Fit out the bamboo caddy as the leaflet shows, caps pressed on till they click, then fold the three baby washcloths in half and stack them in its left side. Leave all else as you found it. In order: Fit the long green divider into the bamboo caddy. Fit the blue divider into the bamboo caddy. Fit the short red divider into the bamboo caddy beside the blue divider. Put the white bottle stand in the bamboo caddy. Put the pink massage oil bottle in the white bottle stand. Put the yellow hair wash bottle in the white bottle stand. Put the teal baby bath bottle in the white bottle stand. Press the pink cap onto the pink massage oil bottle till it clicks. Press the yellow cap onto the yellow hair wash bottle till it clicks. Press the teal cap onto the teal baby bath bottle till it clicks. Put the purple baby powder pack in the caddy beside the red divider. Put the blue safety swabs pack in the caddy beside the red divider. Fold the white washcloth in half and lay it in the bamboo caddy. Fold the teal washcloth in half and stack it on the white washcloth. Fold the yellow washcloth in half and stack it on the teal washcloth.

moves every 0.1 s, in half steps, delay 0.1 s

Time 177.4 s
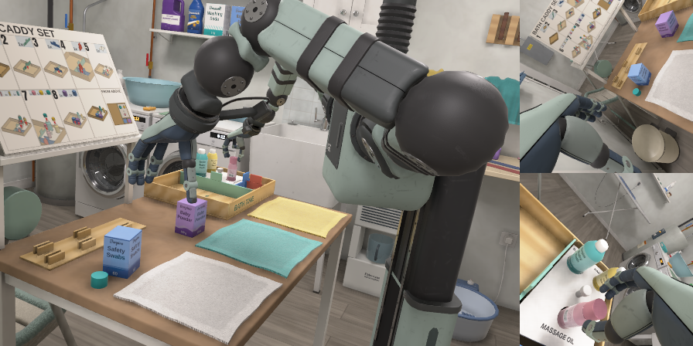C515 R484590634498600503420497560042t513512604i519567605m505567605r492534555e523488582 L471551403500600500578500437080t513510603i518411604m503411605r489410602e542512349

R501462491497500498500
R499462483497500498500t500499500i500501500
R495472462497496498500
R493486440498494499500
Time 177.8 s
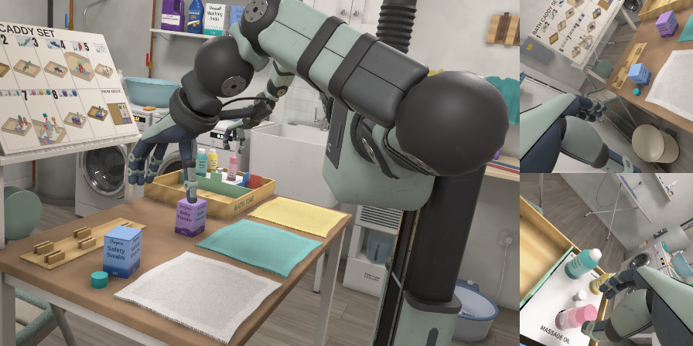C515 R484583631500600500420499560044t512511605i520568606m505568605r492534555e523482578 L471551403500600500578500437080t513510603i518411604m503411605r489410602e542512349

R491496432500492500500
R491502429500492500500
R491504429500492500500
R491502432500492500500
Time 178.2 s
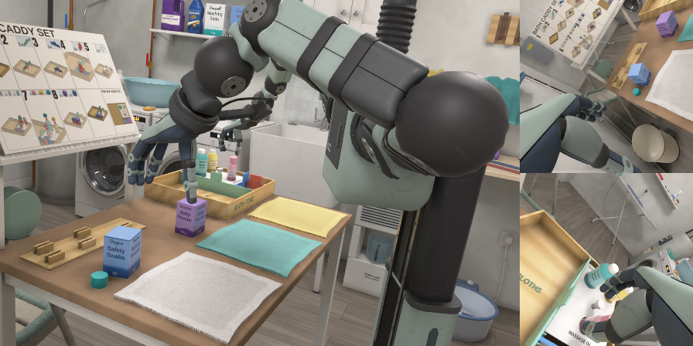C515 R481582616500600500417500555045t512511604i520568605m505568605r492534555e521477572 L471551403500600500578500437080t513510603i518411604m503411605r489410602e542512349

R491502432500492500500
R491502432500492500500
R491504432500492500500
R490504431499492502500t500499500
